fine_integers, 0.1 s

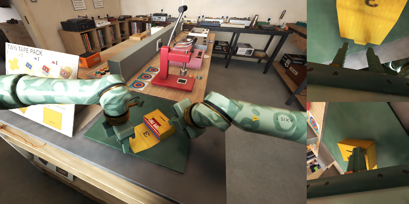R 532 11 65, 48 44 -76, -49 -58 -65, 0. L 434 170 28, -3 2 -100, -70 -72 0, 44. Base. Camera 193 16 425, 76 15 -63, 19 -98 0
53165,1130,6465,-23107,8845,-4011,0,43406,16963,2778,-29005,11773,560,4356,0,0,0

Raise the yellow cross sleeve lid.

53237,1137,5836,-23248,8896,-3948,24,43322,17142,2128,-29005,11775,619,4356,0,-3,0
